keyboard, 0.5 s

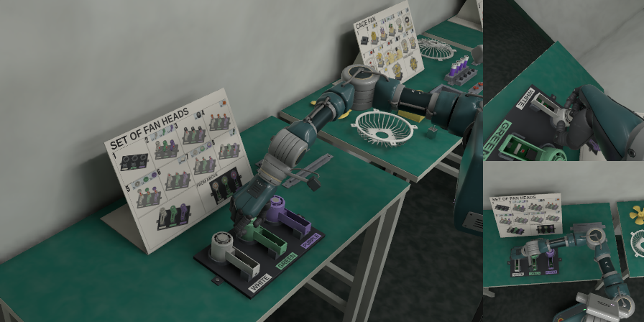R 86 928 1039, -8 99 8, -68 0 -73, 15, tips 18 26 107, 17 68 108, 6 43 74, -10 40 66, -21 39 60. Base. Camera 1035, 4 57 82, 100 -7 0

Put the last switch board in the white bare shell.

> d17 r39 w22 k4 l4
